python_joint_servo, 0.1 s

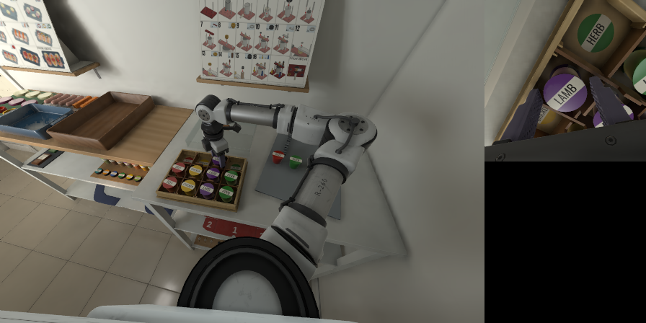R joints 41 102 -91 113 100 -85 125, 675 128 49, 0 0 -100, -79 -61 0, 58. Torso joints 606. Base. Camera 248 5 534, 65 4 -76, 6 -100 0
arm.servo_j([0.709, 1.774, -1.582, 1.978, 1.749, -1.480, 2.176])
arm.gripper.move(0.058)
torso.move(0.606)
base.move(0.000, 0.000, 0.000)

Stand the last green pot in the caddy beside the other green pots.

arm.servo_j([0.711, 1.782, -1.567, 1.975, 1.762, -1.491, 2.174])
arm.gripper.move(0.063)
